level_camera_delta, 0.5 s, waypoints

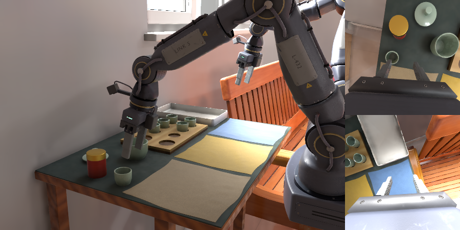R 291 228 1362, -19 97 17, 69 1 72, 58. L -105 324 836, -22 97 9, 38 0 92, 60. Base. Camera 411, 0 27 96, 100 0 0

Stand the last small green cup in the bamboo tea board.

R500500500 L486505467499497499500
